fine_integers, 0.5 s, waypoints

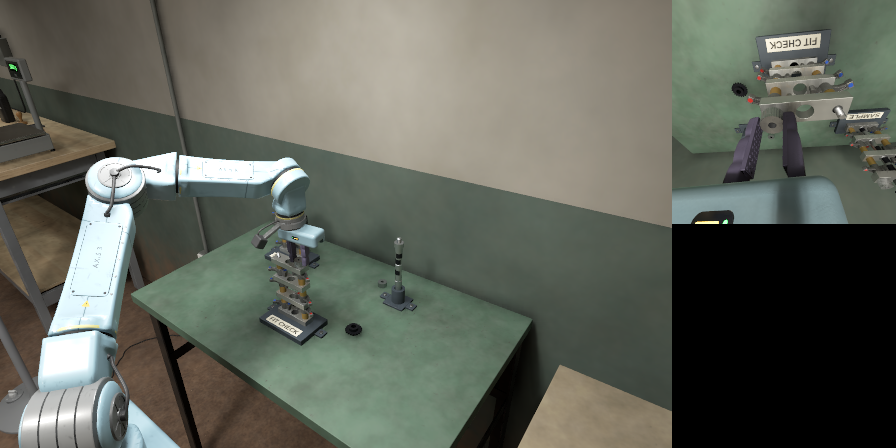R 591 75 206, 1 1 -100, -13 99 1, 24. Base. Camera -26 -592 767, 67 58 -47, 63 -77 -5
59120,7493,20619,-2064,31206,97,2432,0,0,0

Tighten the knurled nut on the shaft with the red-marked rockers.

58994,7648,20419,-3667,31068,97,3957,8,4,2
